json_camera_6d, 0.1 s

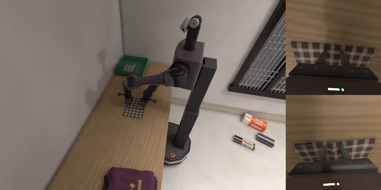R 1 124 1476, -22 66 72, -21 69 -70, 43. L -144 103 1496, -2 71 71, 21 -69 70, 43. Base. Camera 1145, 2 -71 -70
{"right": {"position": [0.001, 0.124, 1.476], "rotation": [0.953, 0.303, 0.016, -0.206, 0.685, -0.699], "gripper": 0.043}, "left": {"position": [-0.144, 0.103, 1.496], "rotation": [-0.977, -0.164, 0.135, 0.211, -0.687, 0.695], "gripper": 0.043}, "base": [0.000, 0.000, 0.000]}

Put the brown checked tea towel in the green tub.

{"right": {"position": [0.002, 0.126, 1.479], "rotation": [0.953, 0.302, 0.016, -0.206, 0.686, -0.698], "gripper": 0.036}, "left": {"position": [-0.144, 0.105, 1.497], "rotation": [-0.977, -0.165, 0.134, 0.211, -0.681, 0.701], "gripper": 0.036}, "base": [0.000, 0.000, 0.000]}
